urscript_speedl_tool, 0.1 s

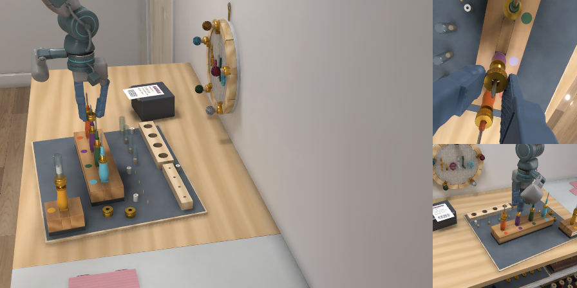R -309 663 1259, -1 100 1, -95 0 -31, 23. Base. Camera 822, 2 51 86, 100 -4 0

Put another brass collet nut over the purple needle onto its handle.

speedl(in_tool([0.002, 0.001, 0.047, 0.00, 0.00, 0.00]), a=5)
rq_move(255)
set_base([0.000, 0.000, 0.00])
